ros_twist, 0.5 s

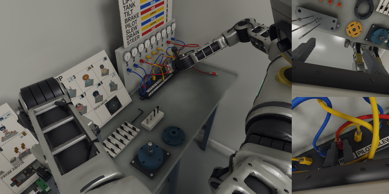R 606 -346 71, 75 -23 -62, -30 -95 -1, 13. L 387 406 317, 0 0 -100, 0 -100 0, 110. Base. Camera 117 502 735, 45 -60 -67, -82 -57 -4

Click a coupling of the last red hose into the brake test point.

right_twist: {linear: {x: -0.020, y: 0.005, z: 0.011}, angular: {x: 0.01, y: 0.01, z: -0.02}}
right_gripper: {position: 0.028}
left_twist: {linear: {x: 0.000, y: 0.000, z: 0.000}, angular: {x: 0.00, y: 0.00, z: 0.00}}
left_gripper: {position: 0.110}
cmd_vel: {linear: {x: 0.000, y: 0.000}, angular: {z: 0.000}}
